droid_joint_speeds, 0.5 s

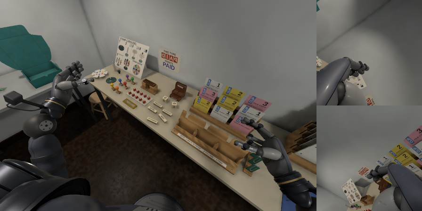R joints -31 26 19 143 79 -29 52, 393 -189 340, 38 92 4, 93 -38 0, 89, tips 15 -6 124, 24 96 126, 6 100 125, -10 40 66, -22 39 60. L joints -10 13 47 139 58 -41 68, 430 405 438, 83 -53 16, -51 -85 -13, 96, tips 15 12 123, 21 -106 124, 4 -106 125, -13 -107 122, -28 -104 102. Torso joints 772. Camera 126 22 683, 65 19 -74, 28 -96 0

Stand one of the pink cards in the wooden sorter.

[0.57, 0.46, 0.03, -0.24, -0.43, -0.53, 0.53, 0.50, 0.000, 0.037, 0.001, 0.000, -0.032, 0.000, 0.000, -0.036, 0.000, 0.000, 0.000, 0.000, 0.000, 0.000, 0.000, -0.01, 0.00, 0.01, 0.00, 0.01, 0.00, 0.00, 0.00, 0.000, 0.000, 0.000, 0.000, 0.000, 0.000, 0.000, 0.000, 0.000, 0.000, 0.000, 0.000, 0.000, 0.000, 0.000, 0.000]
